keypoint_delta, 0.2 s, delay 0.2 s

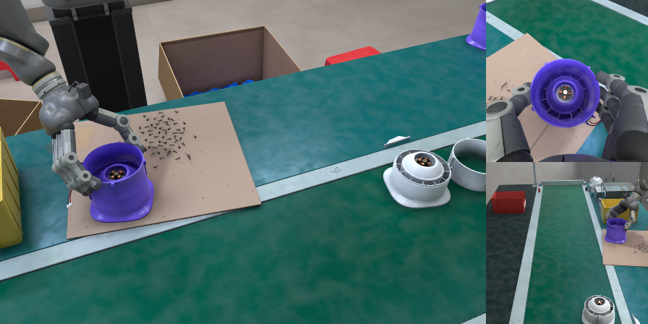R -265 635 685, 57 72 -41, -58 -1 -82, 113, tips 0 -72 176, 30 60 178, 0 64 178, -30 62 178. Camera 739, 0 68 74, 100 0 0

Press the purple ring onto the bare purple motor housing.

R500499500497500496503500503t500500500i500501500m500501500r500501500
